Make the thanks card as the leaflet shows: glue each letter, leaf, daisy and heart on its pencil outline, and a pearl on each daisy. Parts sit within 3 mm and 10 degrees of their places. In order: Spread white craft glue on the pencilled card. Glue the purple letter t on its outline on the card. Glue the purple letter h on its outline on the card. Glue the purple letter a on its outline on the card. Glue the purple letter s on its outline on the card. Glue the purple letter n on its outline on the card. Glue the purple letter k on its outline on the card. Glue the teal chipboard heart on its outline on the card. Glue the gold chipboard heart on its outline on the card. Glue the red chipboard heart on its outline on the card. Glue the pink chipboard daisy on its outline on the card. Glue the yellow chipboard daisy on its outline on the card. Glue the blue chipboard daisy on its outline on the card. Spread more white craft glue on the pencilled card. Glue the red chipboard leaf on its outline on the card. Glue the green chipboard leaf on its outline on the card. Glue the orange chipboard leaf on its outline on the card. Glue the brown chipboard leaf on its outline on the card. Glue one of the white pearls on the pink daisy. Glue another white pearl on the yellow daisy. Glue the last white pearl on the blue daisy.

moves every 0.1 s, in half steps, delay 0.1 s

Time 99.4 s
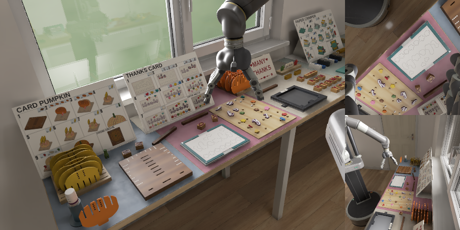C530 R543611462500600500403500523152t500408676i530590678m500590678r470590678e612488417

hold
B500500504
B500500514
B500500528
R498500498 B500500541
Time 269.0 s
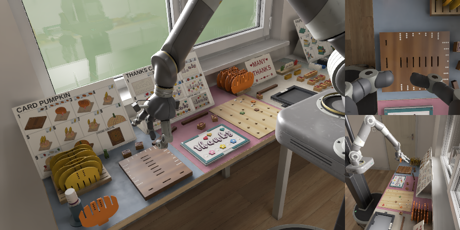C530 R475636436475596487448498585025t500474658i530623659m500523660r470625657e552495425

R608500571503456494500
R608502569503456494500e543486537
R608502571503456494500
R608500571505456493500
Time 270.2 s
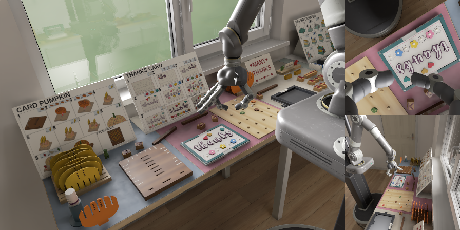C530 R547635480497599487400496497026t500474658i530623659m500523660r470625657e585487446

R610500569506454499500
R610500569506454499500
R610500569506456501500
R609502567506456501500
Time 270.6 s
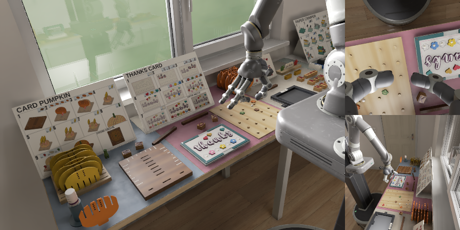C530 R572635495500600490408496462026t500474658i530623659m500523660r470625657e596486450

R609504567506456501500
R607512567506456503500
R607524565506458503500
R600546560504460503500
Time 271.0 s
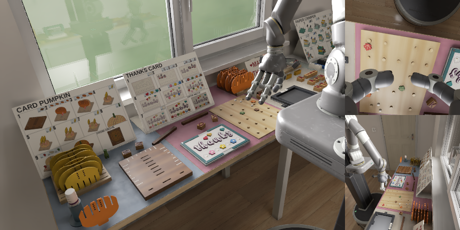C530 R596638510499600494426495433026t500474658i530623659m500523660r470625657e609489455

R587568553504464501500
R566586540504474501500e537558568
R542592525502484502500
R520580514502492500500
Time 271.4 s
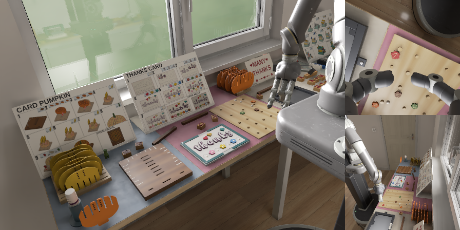C530 R614654520498600495444495417026t500474658i530623659m500523660r470625657e621499468

R507562505
R500536500502498500500
hold
hold
